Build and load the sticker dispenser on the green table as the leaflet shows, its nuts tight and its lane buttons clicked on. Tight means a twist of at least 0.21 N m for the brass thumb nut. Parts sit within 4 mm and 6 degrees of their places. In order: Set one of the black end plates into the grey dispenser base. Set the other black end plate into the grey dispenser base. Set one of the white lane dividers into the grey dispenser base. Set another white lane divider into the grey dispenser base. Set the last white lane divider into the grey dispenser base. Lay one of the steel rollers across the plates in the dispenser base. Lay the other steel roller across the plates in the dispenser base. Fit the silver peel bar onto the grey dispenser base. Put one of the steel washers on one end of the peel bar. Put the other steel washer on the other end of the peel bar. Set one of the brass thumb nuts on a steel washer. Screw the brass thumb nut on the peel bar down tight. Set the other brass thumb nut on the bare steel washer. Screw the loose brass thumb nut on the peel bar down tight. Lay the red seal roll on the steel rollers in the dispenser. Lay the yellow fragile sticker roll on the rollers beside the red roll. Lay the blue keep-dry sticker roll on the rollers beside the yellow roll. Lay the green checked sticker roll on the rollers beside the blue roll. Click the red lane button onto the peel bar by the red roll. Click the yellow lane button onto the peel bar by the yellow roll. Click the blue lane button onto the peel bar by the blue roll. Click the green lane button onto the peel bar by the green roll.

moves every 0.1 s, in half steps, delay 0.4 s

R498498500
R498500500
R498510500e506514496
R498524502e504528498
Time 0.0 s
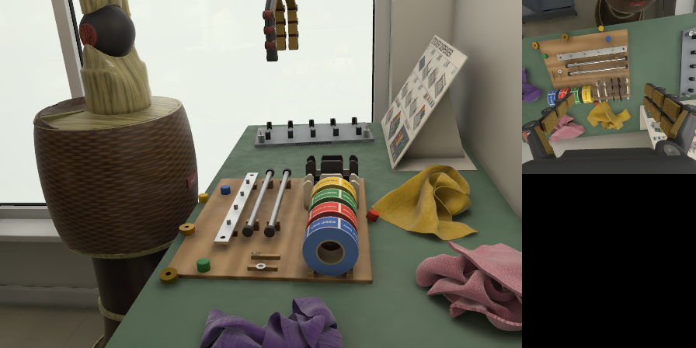C521 R505534500500600500524500597132e424415546

R498536502e504542498
R498544500e506546496
R498552500e508548494
R498550500e508546494
R498540500e504544498
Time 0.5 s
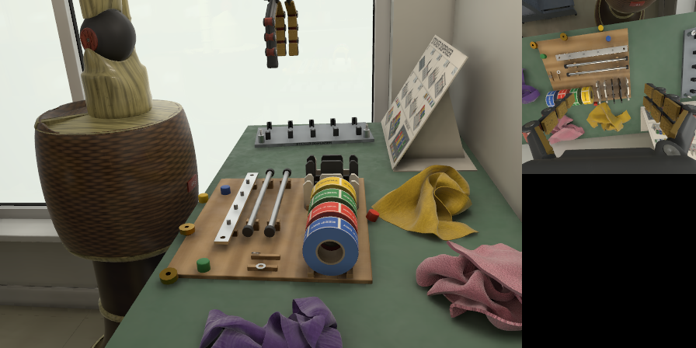C521 R505539500500600500524500597132e425420546

R498536500e502544498
R496538502e504544498
R496540502e506544496
R498540500e506544496
R498540500e506544496
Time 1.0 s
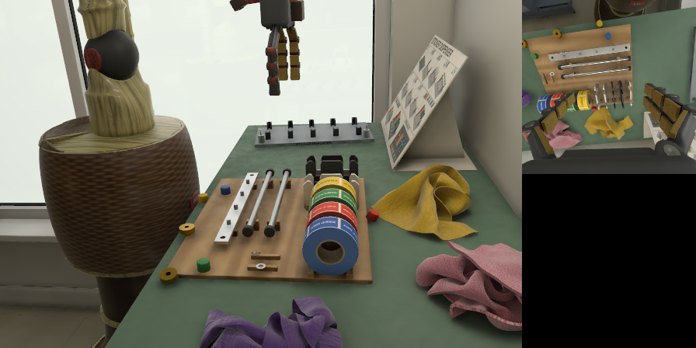C521 R505552500500600500524500597132e425432546

R498540500e504544498
R498538500e504544498
R498538500e504544498
R498538500e504544498
R498538500e504544498
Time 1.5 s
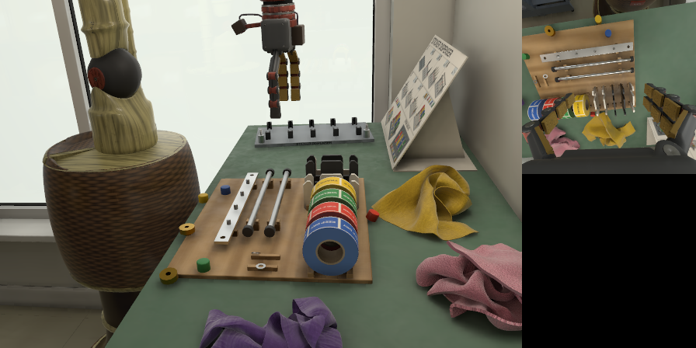C521 R505563500500600500524500597132e425443546

R498530502e502542500
R498518502e500532500
hold
hold
hold
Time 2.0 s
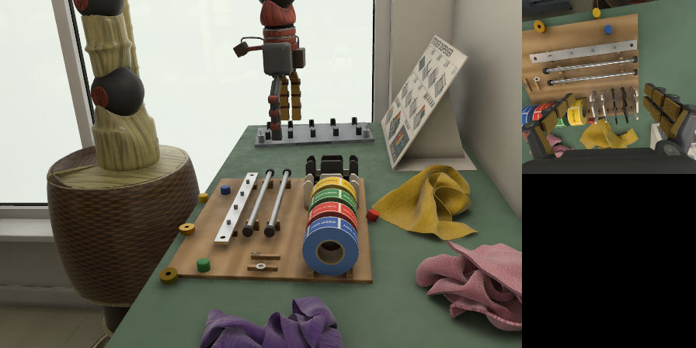C521 R505572500500600500524500597132e425452546

hold
hold
R502486500500500500460
R508476502500500500460
R528482508500496500460
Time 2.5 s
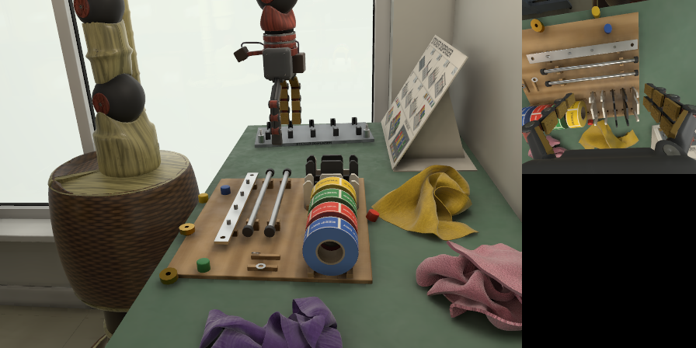C521 R505574500500600500524500597132e424456546

R549498515500494500500
R577512520500492500460
R591522525500492498460
R585532525500492498460
R565538520500494498460
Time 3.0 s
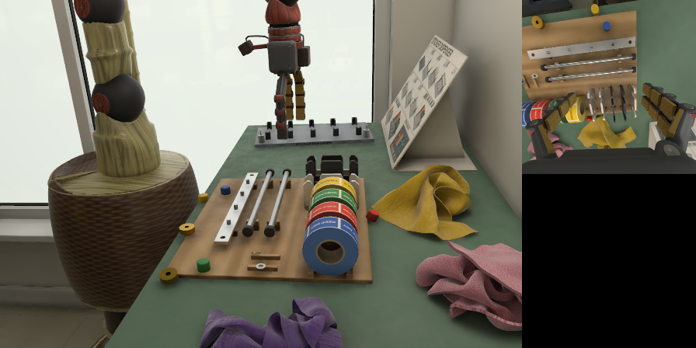C521 R511571501500600500522500598120e428456546

R538536510500496498460
R514530505500498498460
R500516500500500498460
R496504500500500498460
R496496498500500498464
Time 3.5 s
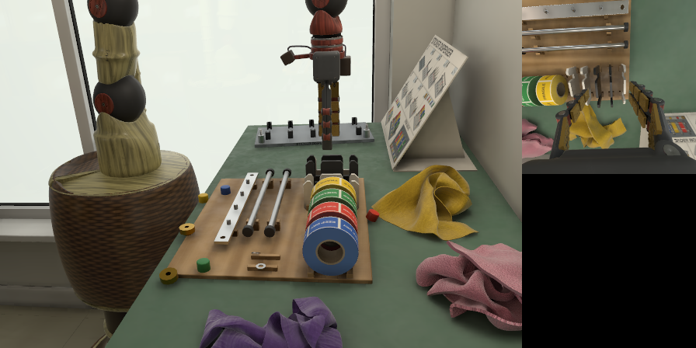C521 R529579506499600500516501599079e441461543

R498496500
hold
hold
hold
R496496500
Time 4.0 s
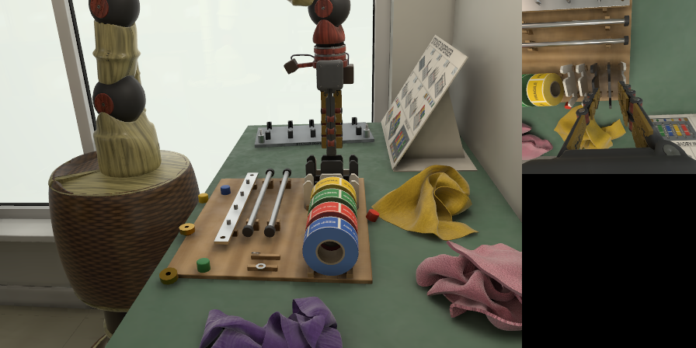C521 R530582506500600500516500599029e444462542

hold
hold
R498496500
hold
hold
hold
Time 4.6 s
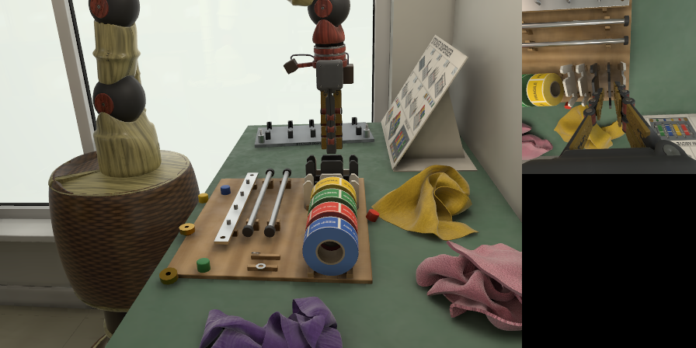C521 R530582507500600500516500599020e444462542

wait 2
R498506500
R498516500
R498532502
R500540502
R498536502
R498522500
R496508500
hold
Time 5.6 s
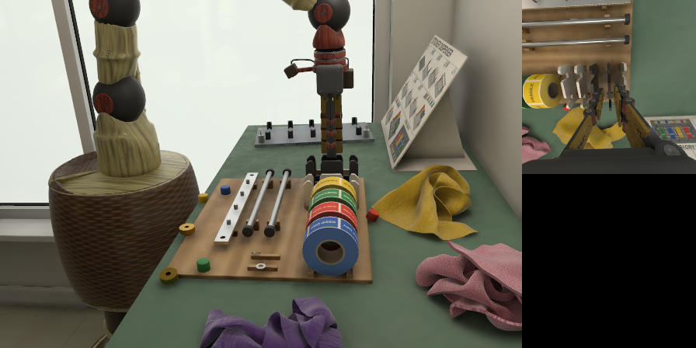C521 R530587507500600500516500599020e447464541

R498498500
hold
R500498500500500500480
hold
R498496500
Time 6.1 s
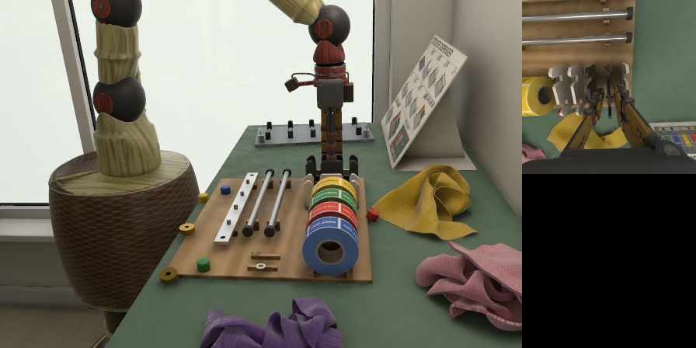C521 R530592507500600500516500599020e448465540

hold
hold
hold
hold
hold
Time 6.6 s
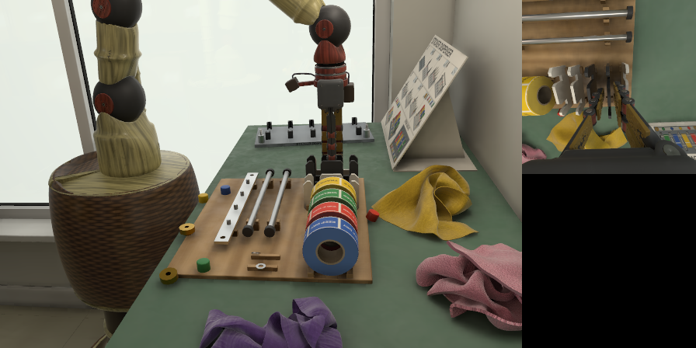C521 R530592507500600500516500599015e448465540

hold
hold
R498494500
R498484500
R498466500
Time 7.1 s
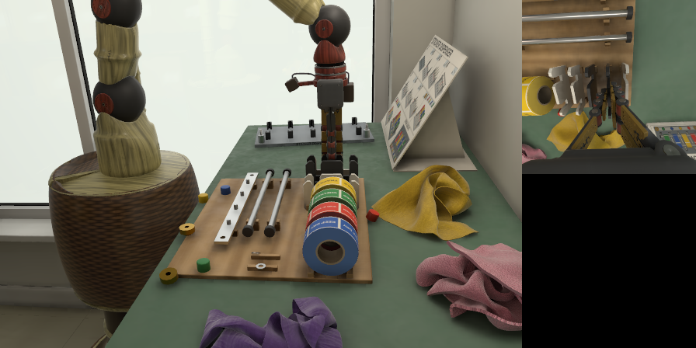C521 R530592507500600500516500599005e448465540

R498438502
R500414508502498500500
R506414528502486500500
R515432555500474502500
R524462581500462502500
R531486600500456500500
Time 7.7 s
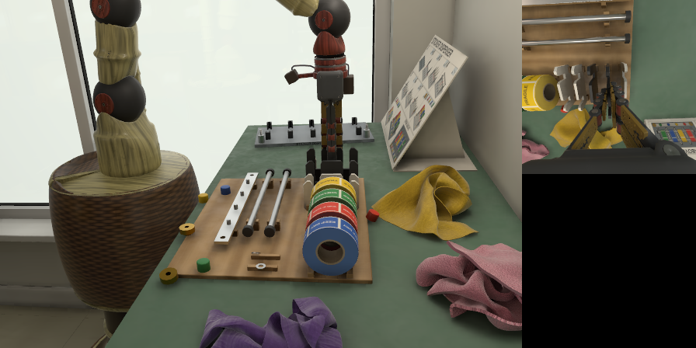C521 R530586507500600500516500599005e445463542

R530500608502452500500
R530502608502450500500
R530502608502450500500
R530502608502450498500
R530502606502450498500
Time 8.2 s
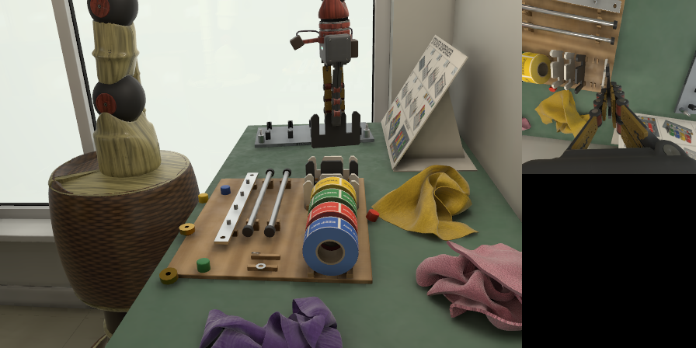C521 R536572526500600499487501599005e443460550

R530502606504450500500
R530502606504450500500
R532502606502450500500
R530502606502450498500
R530502606502450498500
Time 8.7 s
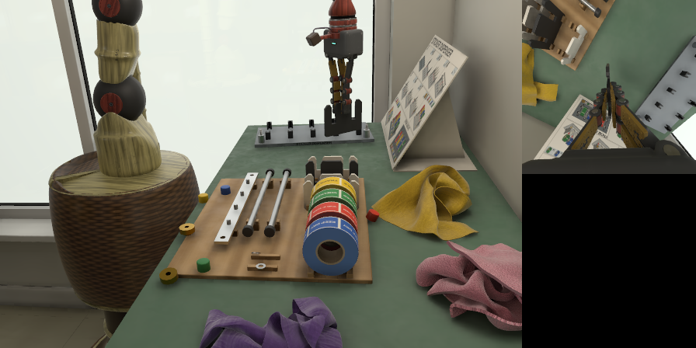C521 R544574554500600499445500583005e449462558

R530500606502450498500
R530500606502450500500
R530500606502450500500
R530504604504452500500
R525512592504458498500
